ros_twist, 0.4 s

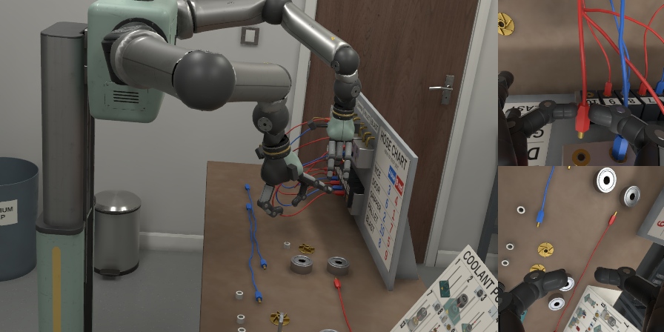R 433 -251 240, 28 15 -95, 82 49 31, 26, tips 0 -23 129, 23 101 131, 0 21 130, -23 103 129. L 615 180 208, 1 10 -99, 4 99 10, 8, tips 0 16 128, 23 -79 144, 0 -10 129, -23 -77 145. Base. Camera 243 -1570 818, 7 94 -34, 100 -4 9

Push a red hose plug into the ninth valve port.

right_twist: {linear: {x: 0.000, y: 0.000, z: 0.000}, angular: {x: 0.00, y: 0.00, z: 0.00}}
right_gripper: {position: 0.026}
right_thumb: {thumb_x: 0.000, thumb_y: 0.000, thumb_z: 0.000}
right_index: {index_x: 0.000, index_y: 0.000, index_z: 0.000}
right_middle: {middle_x: 0.000, middle_y: 0.000, middle_z: 0.000}
right_ring: {ring_x: 0.000, ring_y: 0.000, ring_z: 0.000}
left_twist: {linear: {x: 0.050, y: 0.000, z: 0.024}, angular: {x: 0.01, y: -0.11, z: 0.07}}
left_gripper: {position: 0.000}
left_thumb: {thumb_x: 0.000, thumb_y: -0.002, thumb_z: -0.004}
left_index: {index_x: 0.000, index_y: 0.000, index_z: 0.000}
left_middle: {middle_x: 0.000, middle_y: -0.003, middle_z: 0.002}
left_ring: {ring_x: 0.000, ring_y: 0.000, ring_z: 0.000}
cmd_vel: {linear: {x: 0.000, y: 0.000}, angular: {z: 0.000}}
